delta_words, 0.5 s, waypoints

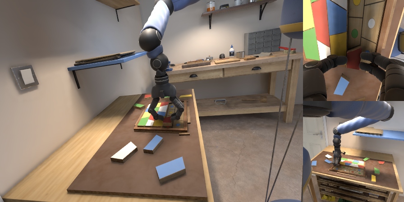R 21 333 675, 0 100 0, 98 0 -20, 32, tips 0 -27 159, 15 27 160, -15 27 160. Base. Camera 388, -5 32 94, 99 16 0

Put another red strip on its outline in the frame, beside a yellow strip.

R left 2 down 13 cw 1 close 15t500505498i500495498m500496498 B500500500
